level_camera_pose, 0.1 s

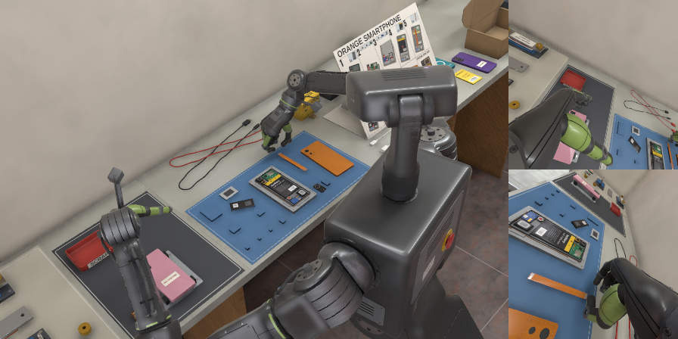R -17 1118 1362, 0 100 0, -84 0 -54, 11, tips 17 29 107, 17 66 108, 6 44 74, -10 40 66, -21 39 60. L -323 920 919, 47 56 68, 88 -38 -29, 96, tips 15 12 123, 21 -106 124, 4 -106 125, -13 -107 122, -28 -104 102. Base. Camera 1148, -5 66 75, 100 8 0
R496780590500600500416500446011t500500500i500500500m500500500r500500500l500500500 L419730480547556568588462471096t500500500i500500500m500500500r500500500l500500500 B500500500

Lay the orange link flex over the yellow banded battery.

R495782592499600501425500434011
